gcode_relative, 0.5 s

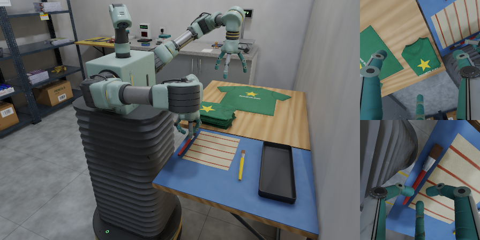R 328 6 57, 0 0 -100, 100 -2 0, 28, tips 0 -22 133, 19 11 132, -19 11 132. L 436 273 292, 0 0 -100, 0 -100 0, 142, tips 0 82 147, 71 -41 147, -71 -41 147. Base. Camera 637 -854 628, -33 81 -48, 93 38 0

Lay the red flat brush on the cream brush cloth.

T1 G91 G1 X-3.6 Y-0.6 Z-49.8 A0.0 B0.0 C0.0 S28.2
